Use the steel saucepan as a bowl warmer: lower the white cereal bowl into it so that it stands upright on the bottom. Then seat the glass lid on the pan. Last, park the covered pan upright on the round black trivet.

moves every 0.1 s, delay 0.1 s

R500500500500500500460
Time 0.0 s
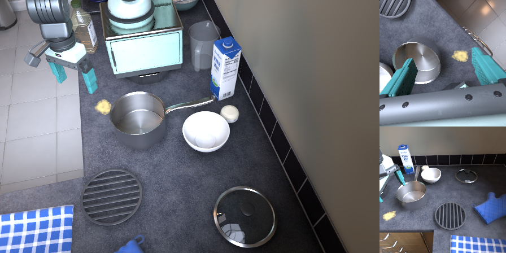C552 R422661410502600494409504542094e419542468

R507503500500499499460
R519508500499498498460
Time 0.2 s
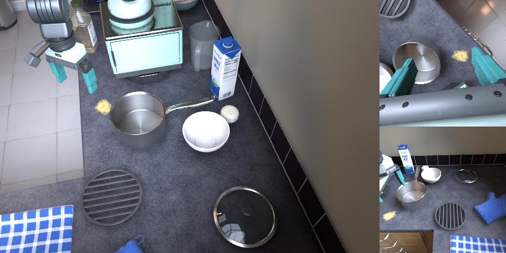C552 R423661410503600494409505541080e419542468

R532513500499497496460
R542518500499496495468
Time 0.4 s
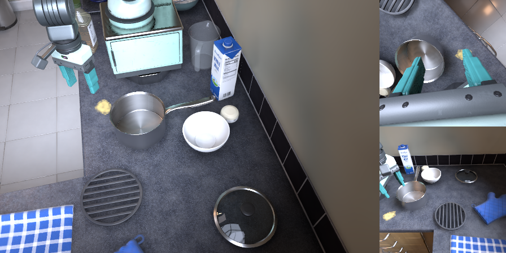C552 R429664410505600493408508539051e419543465

R549520500499496495500
R552521500499496494500
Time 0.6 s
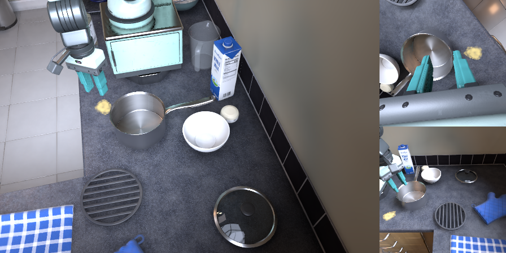C552 R442669409510599493407512536034e420545460

R550521500499496494500
R552521500499495494500
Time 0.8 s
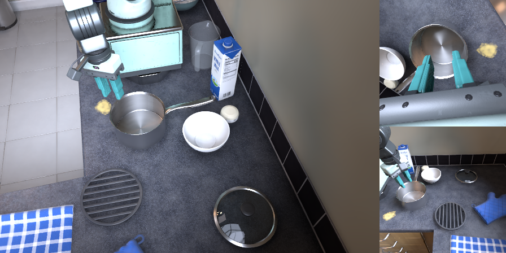C552 R451673409514599493407515533034e422547453

R551520500499495494500
R552521500499495494500
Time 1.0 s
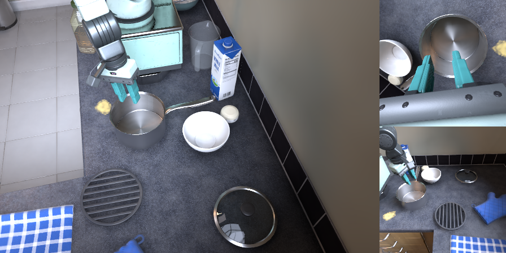C552 R464679409519598493407521529034e426549446

R551522500499496494500
R549523500499496494500
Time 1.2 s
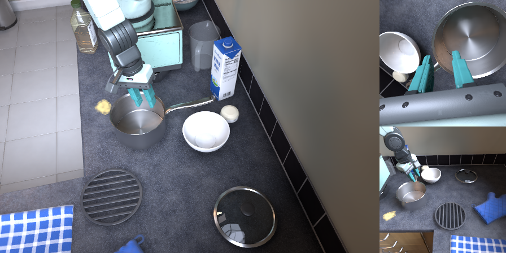C552 R472682409522597493407524527034e432552439

R547525500499496494500
R543528499499497495500
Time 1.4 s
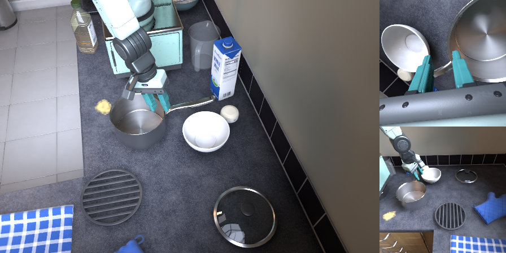C552 R483687409527596493407528524034e440556432

R532526498499498497500
R519522499500499498500
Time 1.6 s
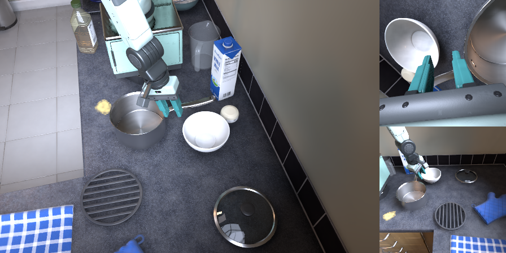C552 R491695409530595493407530522034e449561426

R509514499
hold
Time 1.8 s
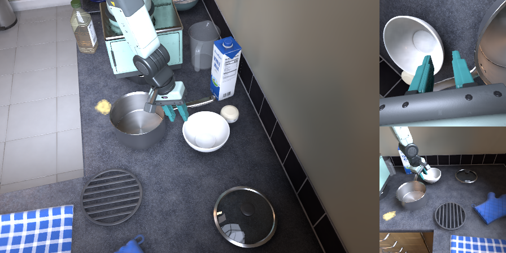C552 R492697409530595493407531522034e452564424

hold
R500501500
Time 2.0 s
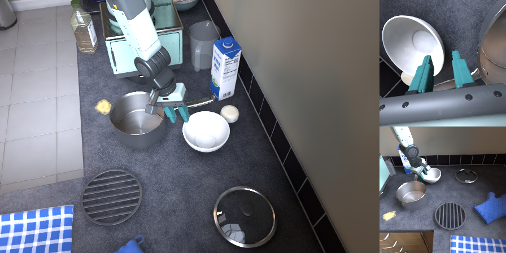C552 R492697408530595493407531522034e452564423

R503508499
R506516498
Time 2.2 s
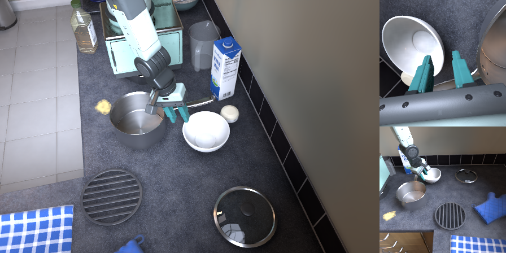C552 R493699408530595493407531522034e453565423

R508520498
R507519498
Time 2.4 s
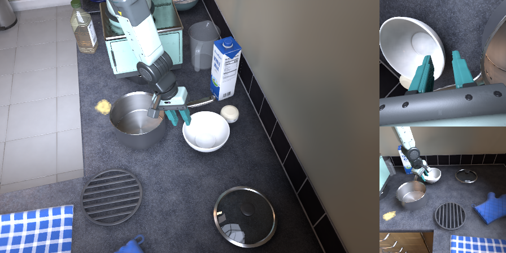C552 R495703408530595493407531522034e457568420

R506516498
R504512499
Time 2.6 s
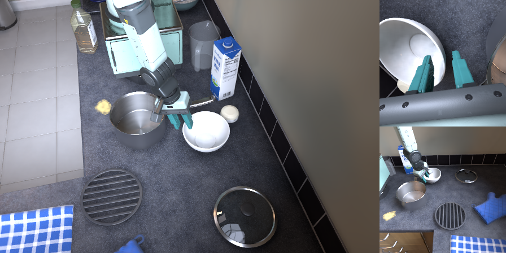C552 R496707407530595493407531522034e460571418

R502506500
hold
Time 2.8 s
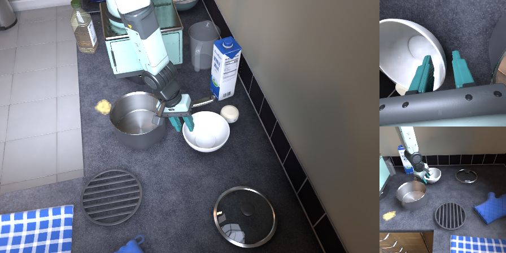C552 R496708407530595493407531522034e462573417

hold
R500500500500500500466
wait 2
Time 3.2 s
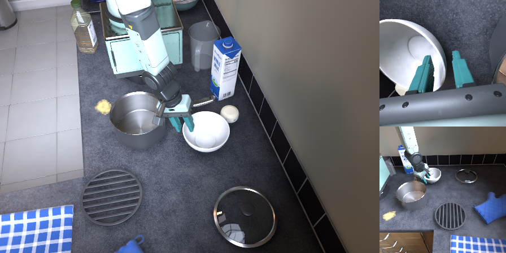C552 R496708407530595493407531522031e462573417

hold
hold
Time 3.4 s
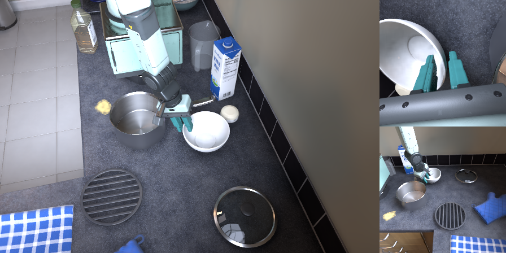C552 R496708407530595493407531522010e462573417

hold
hold
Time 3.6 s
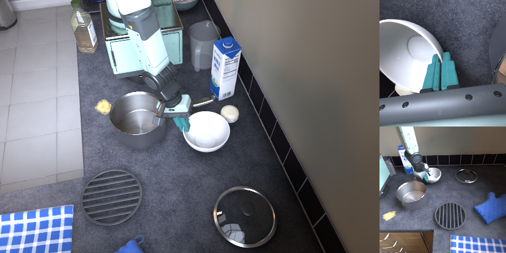C552 R496708407530595493407531522005e462573417

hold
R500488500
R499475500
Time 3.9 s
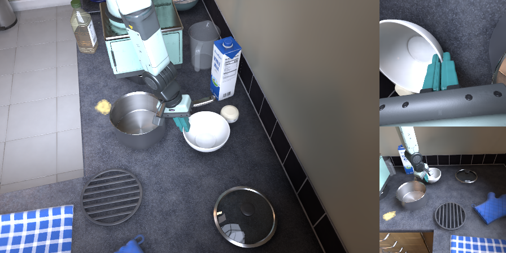C552 R496707408530595494407530522005e461571418

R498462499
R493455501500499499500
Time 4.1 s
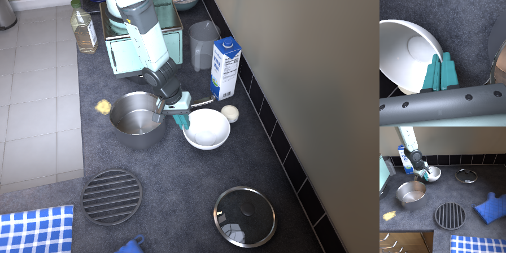C552 R496699407530595493407531522011e456565422

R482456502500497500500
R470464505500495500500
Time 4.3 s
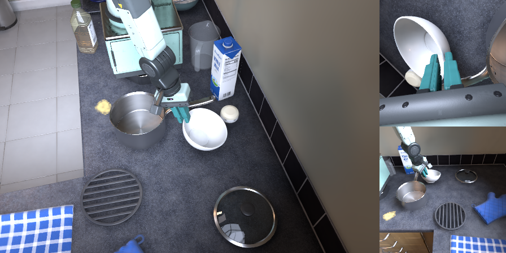C552 R492689408530595493407531520000e446559428

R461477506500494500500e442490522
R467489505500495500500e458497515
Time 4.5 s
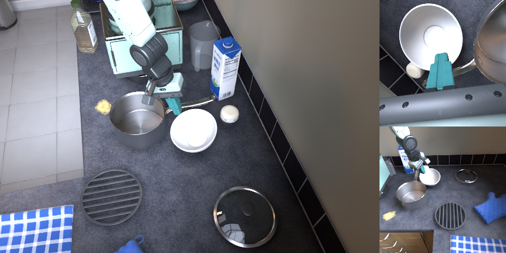C552 R484683409530595494406530516000e434556434

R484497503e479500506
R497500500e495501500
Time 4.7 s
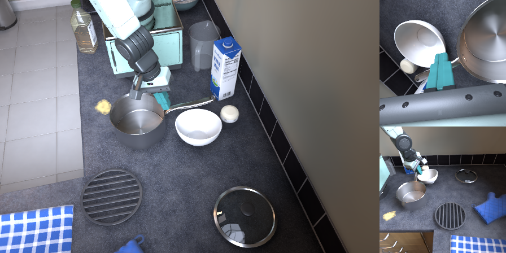C552 R480682410530595495406531514000e428556435

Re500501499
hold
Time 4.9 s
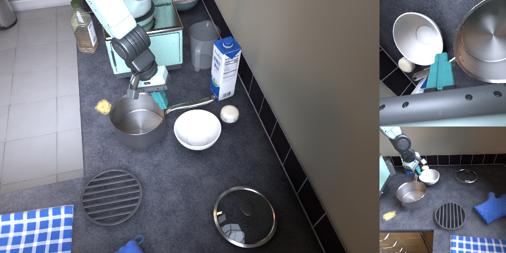C552 R480683410530595495406531514000e428556435

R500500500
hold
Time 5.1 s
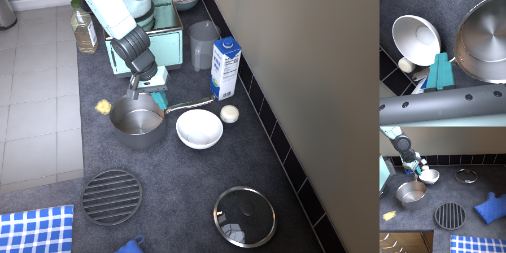C552 R480683410530595495406531514000e428556435

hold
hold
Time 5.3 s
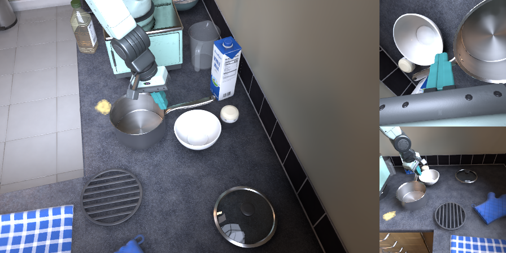C552 R480683410530595495406531514000e428556435

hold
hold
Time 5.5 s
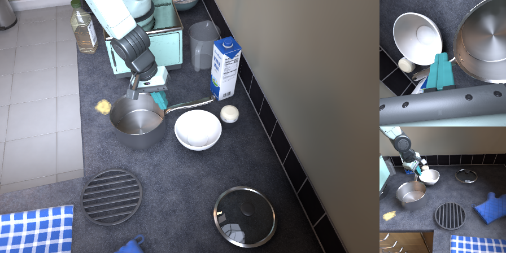C552 R480683410530595495406531514000e428556435

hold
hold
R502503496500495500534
